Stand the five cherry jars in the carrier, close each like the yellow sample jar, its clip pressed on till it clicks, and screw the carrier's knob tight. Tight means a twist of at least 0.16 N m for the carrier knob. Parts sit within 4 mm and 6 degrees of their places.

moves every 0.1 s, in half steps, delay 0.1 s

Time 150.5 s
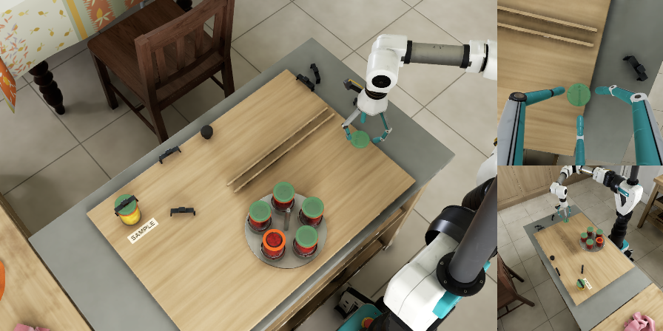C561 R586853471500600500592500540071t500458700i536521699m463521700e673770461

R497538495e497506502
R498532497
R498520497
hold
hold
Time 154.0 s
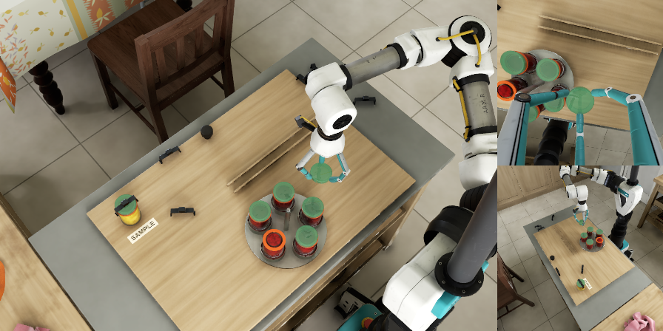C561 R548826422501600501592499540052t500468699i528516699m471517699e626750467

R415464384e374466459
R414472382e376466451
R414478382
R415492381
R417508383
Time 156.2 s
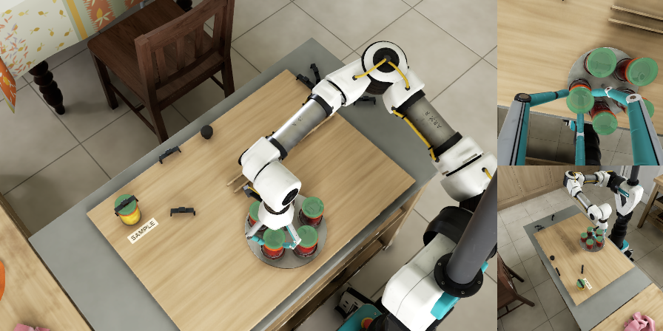C561 R518838382500600500592500540052t500469699i528516699m471517699e576749448

hold
hold
hold
R501498497t500508498i487494497m514492496
R501496497t500503499i495498499m505497499
R501492497t500499500i501500500m499500500
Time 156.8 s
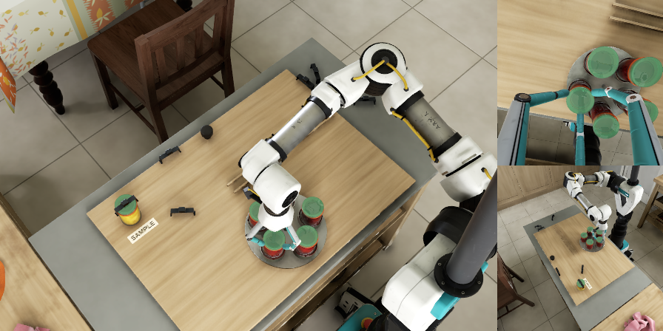C561 R518840383500600500592500540053t500468699i528516699m471517699e576750448

R499488496t500499500i501501500m499501500
R499480496t500498500i501501500m499501500
R501468497t500498500i502501500m498501500
R501444497t500495500i505502500m496503500
R501418497t500493500i506503500m495503500
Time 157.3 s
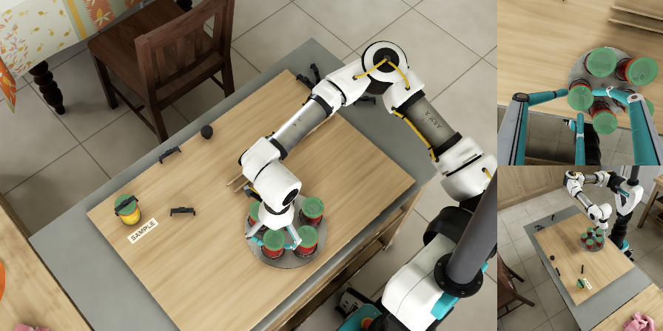C561 R518836382500600500592500540059t500465699i531518699m468519700e576749447

R501394497t500494501m496502500
R499382498
R499380498
R501388497
R501412497
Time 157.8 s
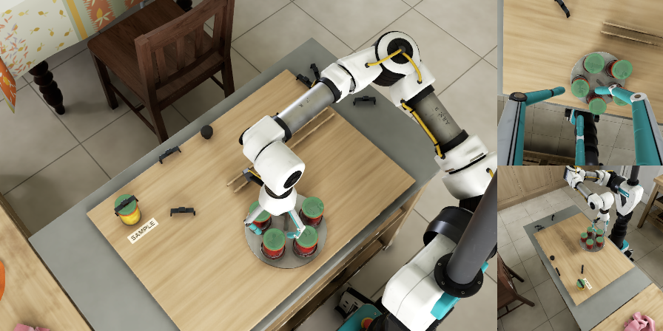C561 R518815383500600500592500540071t500458700i536520699m464521699e580740446

R501438497e512470492
R499464496
hold
hold
hold
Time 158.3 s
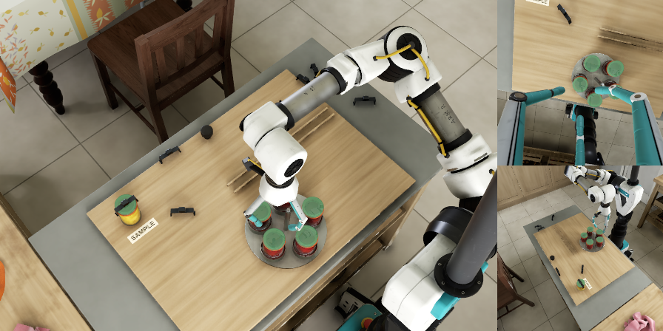C561 R518805382500600500592500540071t500458700i536520699m464521699e582734444

hold
R501504497e499512506
R499516498e492536513
R497532499e485564520
R498550501e476588526
R497566499499500498500e473600528
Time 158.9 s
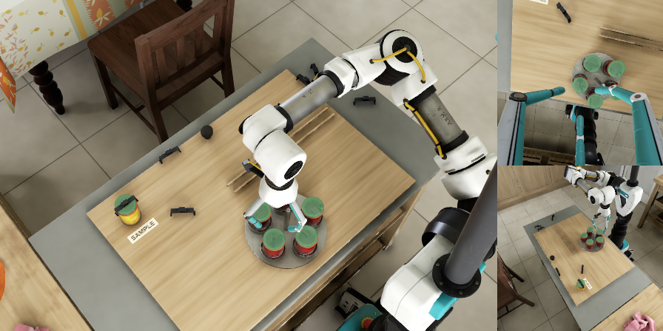C561 R518808383500600500592500540071t500458700i536520699m464521699e580738446

R497566499e472598526
R499562498e473592525
R501558497e474586522
R501550497e477574520
R499544496e476570518
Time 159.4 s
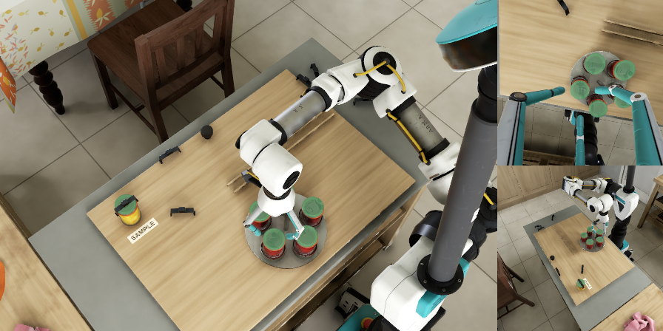C561 R518822383501600499592500540071t500458700i536520699m464521699e574757451

R501548494e475572519
R501550494e471580522
R501546497501500502500e470580520
R502530496e472566516
R503512493e482542509
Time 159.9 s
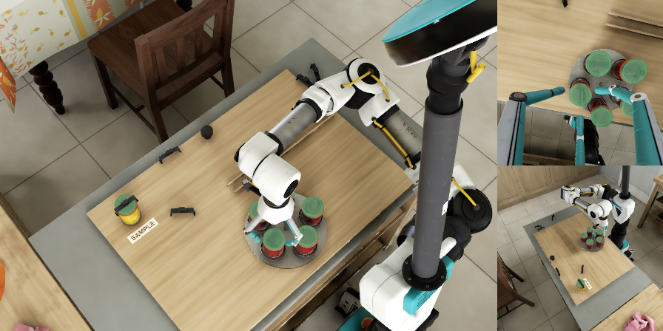C561 R518832383500600499592500540071t500458700i536520699m464521699e569772454

Re491522504
hold
hold
hold
hold
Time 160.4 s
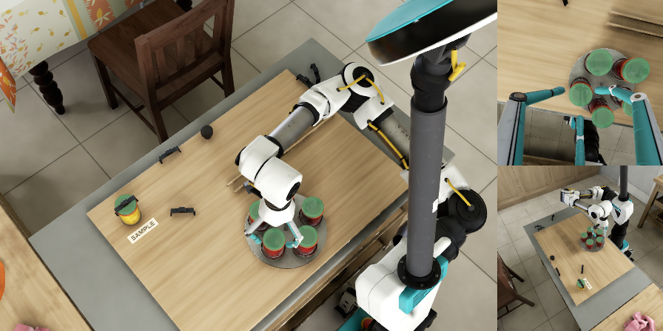C561 R518832382500600500592500539071t500458700i536520699m464521699e566777455

R497496499500504500500t500501500i499500501m501499500
R489492502500510500500t500505500i496498501m504497500
R477488508500522500500t500505500i496498500
R463488513502532499500t500505500i495497500m504498500
R452490518502542499500i496498499m504498499
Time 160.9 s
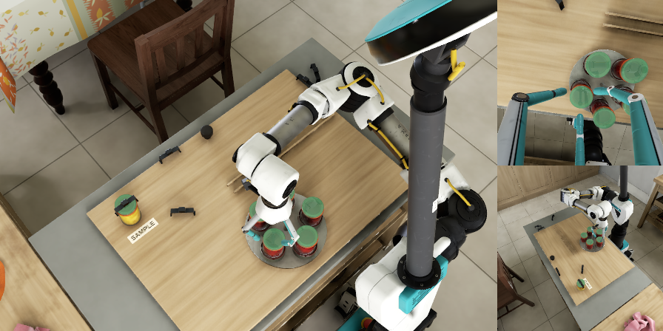C561 R516831383500600500595500532062t500463700i532519700m467519700e566776455

R444494521501546502500t500508498i490495498m510495498
R441498523501550502500t500502500i498499500m502499500
R439502524501550502500t500499500i502501501m498501501
R438502522500550500500t500497501
R438504522500550500500
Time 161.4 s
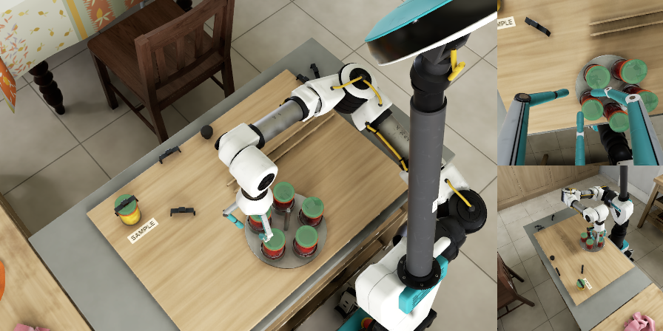C561 R504831388500600500600500499054t500466699i528517699m471517699e564774452

R441506523501550502500
R441506523501550502500
R441508523501550502500
R441508523501552502500
R439510524501552502500
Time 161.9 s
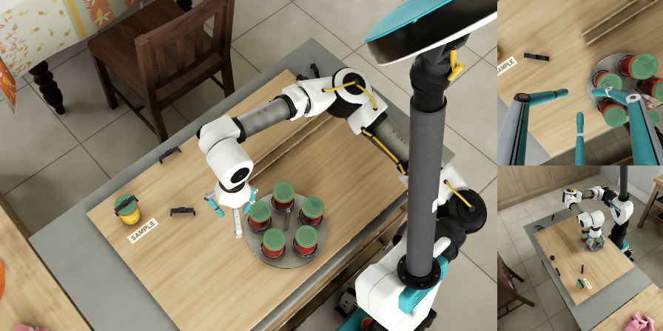C561 R492832394500600500593499464055t500466700i529517700m470517699e561774449

R441510523500550500500
R440512521500550500500
R441512523500550500500
R441514523503550501500
R441514523503550501500
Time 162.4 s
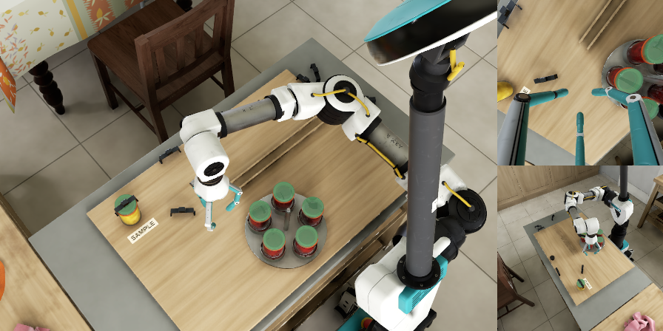C561 R479835399501600499574499433055t500466700i529517700m470517699e556775444

R442516522501550502500
R442516522501550502500
R442518522501550502500
R442520522501550502500
R444524521501552502500
